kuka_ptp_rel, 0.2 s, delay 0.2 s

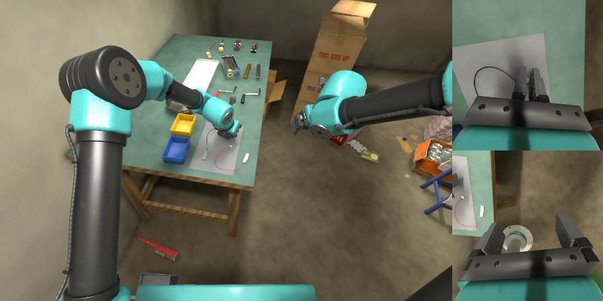R joints -7 12 132 -61 26 -127, 538 -268 196, 41 -2 -91, 5 -100 5, 94. L joints -12 51 91 145 -17 9, 689 -24 28, 42 -24 -88, -50 -87 0, 9. Camera 48 0 648, 66 0 -75, 0 -100 0

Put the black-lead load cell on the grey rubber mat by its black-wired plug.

L: PTP_REL {A1 0.03, A2 -0.08, A3 0.13, A4 -0.06, A5 0.05, A6 0.04}
L: GRIP(0.0)
